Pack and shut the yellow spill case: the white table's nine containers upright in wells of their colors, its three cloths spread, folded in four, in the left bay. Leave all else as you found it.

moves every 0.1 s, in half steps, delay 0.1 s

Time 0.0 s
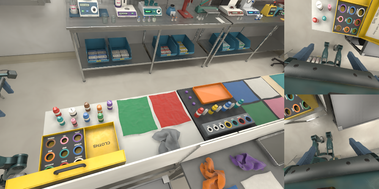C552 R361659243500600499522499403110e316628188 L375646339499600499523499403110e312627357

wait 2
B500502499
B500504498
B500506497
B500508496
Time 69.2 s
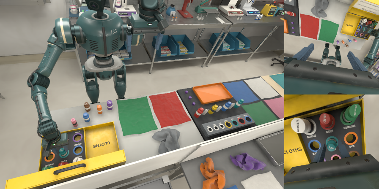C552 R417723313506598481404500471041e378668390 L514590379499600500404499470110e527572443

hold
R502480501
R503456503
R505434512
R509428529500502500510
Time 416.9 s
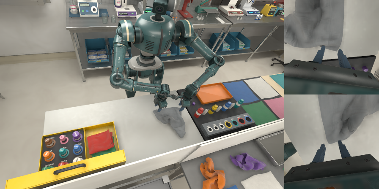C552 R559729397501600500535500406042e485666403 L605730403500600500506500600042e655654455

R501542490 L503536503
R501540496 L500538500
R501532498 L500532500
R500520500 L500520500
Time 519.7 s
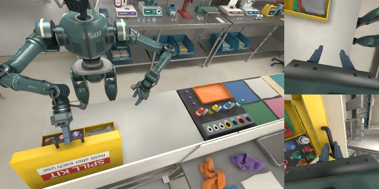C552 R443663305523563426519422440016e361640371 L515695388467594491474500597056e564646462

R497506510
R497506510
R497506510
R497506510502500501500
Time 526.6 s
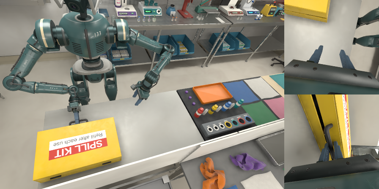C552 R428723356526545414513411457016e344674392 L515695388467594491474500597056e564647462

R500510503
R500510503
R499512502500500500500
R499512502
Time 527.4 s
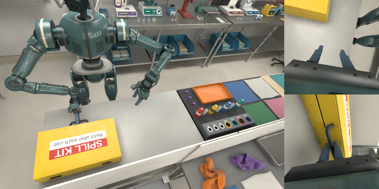C552 R428726356526542413512409460017e344676393 L515695388467594491474500597056e564647462

R499512502
R499512502500500500500
R500500500
hold
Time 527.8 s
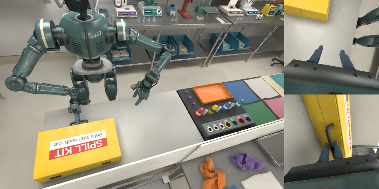C552 R428727356526541413512409460017e344677393 L515695389467594491474500597056e564647462

hold
hold
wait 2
R499500502500500500508
R499498504
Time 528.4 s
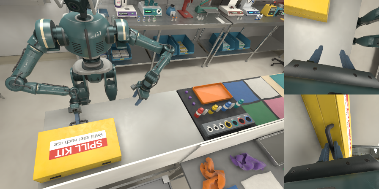C552 R428727356526542413512409460016e344677393 L515695388467594491474500597056e564647462

R498496509502500501511
R497492513
R493488518500500500508
R492486525
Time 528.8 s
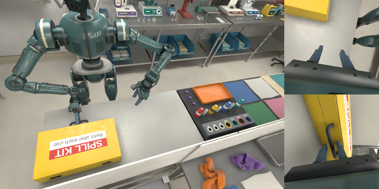C552 R427726358526543414513410459030e344677393 L515695388467594491474500597056e564647462

R491484529500500500508
R490478533
R489470538500500500509
R489462538
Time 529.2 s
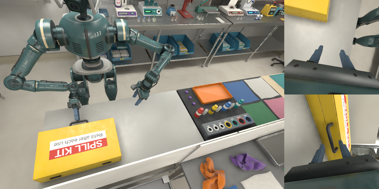C552 R425722364526543414513410459046e341676395 L515695388467594491474500597056e564647462

R489454535
R490448531e491490498
R492444528e495488493
R495446522e497490495
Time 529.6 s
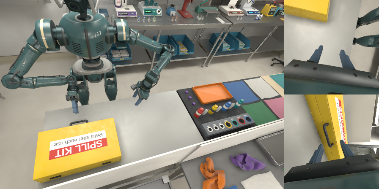C552 R423713372526543414513410459055e339675396 L515695388467594491474500597056e564647462

R494452516e498494496
R495462512e498496496
R498474506e501496496
R499488502
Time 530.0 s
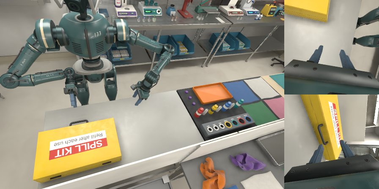C552 R422702376526543414513410459055e338674395 L515695388467594491474500597056e564647462

hold
hold
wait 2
R502500501
hold
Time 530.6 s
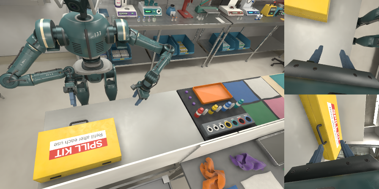C552 R421701376526543414513410459055e338673395 L515695388467594491474500597056e564647462

hold
hold
hold
hold
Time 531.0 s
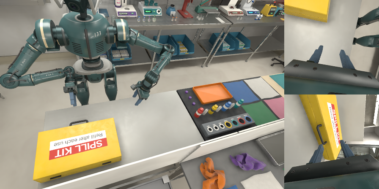C552 R422701376526543414513410459055e338673395 L515695388467594491474500597056e564647462

hold
hold
hold
hold
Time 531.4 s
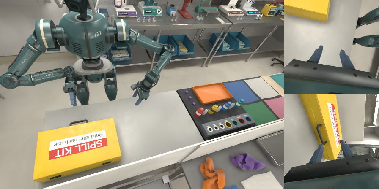C552 R422701376526543414513410459055e338673395 L515695388467594491474500597056e564647462

done
